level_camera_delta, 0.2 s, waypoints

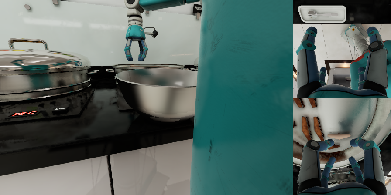R -50 -5 553, -2 100 -3, -50 -4 -87, 52, tips 0 -33 123, 32 0 123, 0 32 123, -33 0 123. L -295 -179 78, 0 100 0, 50 0 87, 126, tips 0 73 123, 73 0 123, 0 -73 123, -73 0 123. Camera 994, 0 31 95, 100 0 0

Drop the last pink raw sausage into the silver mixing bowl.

R496504509503500501499t500500500i500500500m500500500r500500500 L500500499
